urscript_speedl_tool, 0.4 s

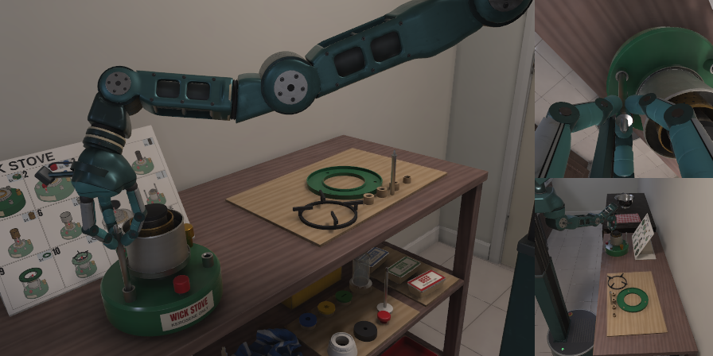R -274 366 652, -1 100 2, 47 -1 88, 6, tips 0 -11 152, 9 5 152, -11 6 152. Base. Camera 557, -2 39 92, 100 6 0

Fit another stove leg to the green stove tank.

speedl(in_tool([-0.001, -0.001, 0.037, 0.00, 0.00, 0.00]), a=5)
rq_move(255)
set_thumb([-0.003, -0.003, 0.003])
set_index([0.000, 0.000, 0.000])
set_middle([0.000, 0.000, 0.000])
set_base([0.000, 0.000, 0.000])
